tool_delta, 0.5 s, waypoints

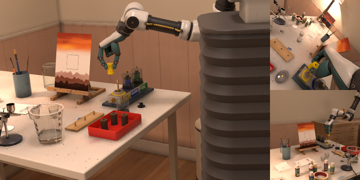R -122 437 1677, 0 100 0, -96 0 29, 15, tips 15 32 124, 23 61 125, 7 64 125, -10 43 56, -22 42 51. Base. Camera 1338, -2 31 95, 100 6 0

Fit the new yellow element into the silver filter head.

R462487513501500527485t502520493i498491497m499489495r500500500l500500500 B500500500
